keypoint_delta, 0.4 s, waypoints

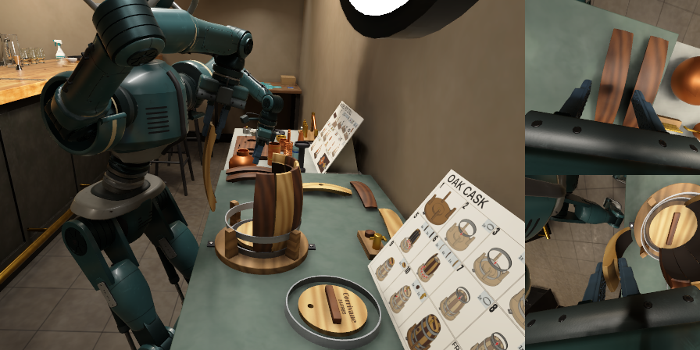R -112 222 845, -26 96 -6, 94 27 22, 20. L -10 433 1295, -26 97 -1, -4 0 100, 62. Base. Camera 531, 1 36 93, 100 -4 0

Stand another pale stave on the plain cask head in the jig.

R527500448539506465494496476 L501500499500499501500499501 B500500500
